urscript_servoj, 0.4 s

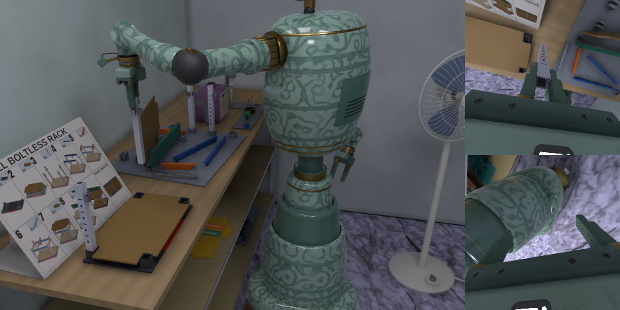R joints 22 -5 117 64 125 98 47, 77 -342 599, 0 49 -87, 1 -87 -49, 110. L joints 81 101 -67 104 -128 123 -6, 306 562 1138, 0 0 -100, 54 -84 0, 20. Torso joints 398. Base. Camera -864 1270 1566, 65 -63 -42, -71 -71 -2
servoj([0.3872, -0.0929, 2.0337, 1.1233, 2.1758, 1.7048, 0.8118]) # right
rq_move(0) # right
servoj([1.4184, 1.7543, -1.1651, 1.8108, -2.2349, 2.1552, -0.1022]) # left
rq_move(210) # left
set_torso([0.398])
set_base([0.000, 0.000, 0.0000])

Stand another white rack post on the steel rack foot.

servoj([1.4166, 1.7783, -1.1962, 1.8105, -2.2085, 2.1056, -0.0984]) # left
rq_move(255) # left
set_base([0.000, 0.000, -0.0002])
